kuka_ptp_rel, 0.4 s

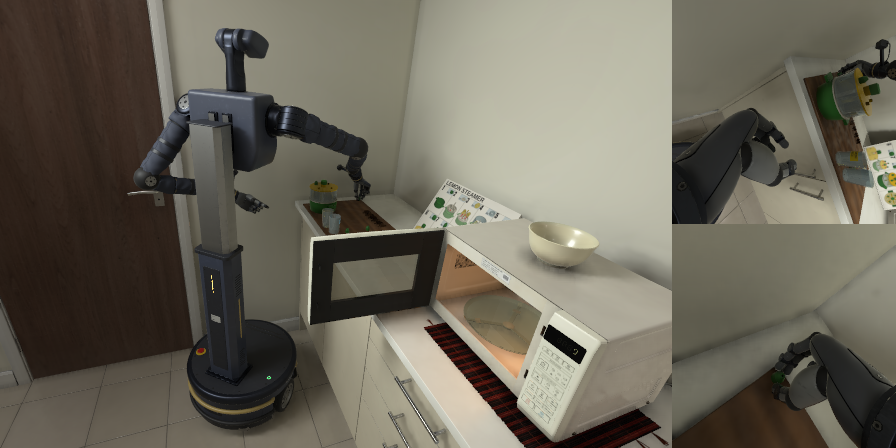R joints 66 35 -100 57 45 -39 71, 681 -329 27, 0 0 -100, 94 -33 0, 19, tips 15 30 124, 24 63 125, 6 64 125, -10 41 66, -21 39 59. L joints -40 18 -19 118 61 -31 39, 240 8 61, -1 -98 -18, -84 -9 53, 10, tips 15 -30 124, 15 -64 125, 6 -44 74, -10 -40 66, -22 -39 59. Torso joints 905. Base. Camera -1109 -837 701, 86 30 -41, 36 -93 6

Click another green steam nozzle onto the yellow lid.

R: GRIP(9.2)
R: SET_thumb({thumb_x 0.8, thumb_y 1.6, thumb_z -0.7})
R: SET_index({index_x -0.7, index_y -2.4, index_z -0.6})
R: SET_middle({middle_x 0.0, middle_y -2.5, middle_z -0.8})
R: SET_ring({ring_x 0.0, ring_y 0.0, ring_z -1.1})
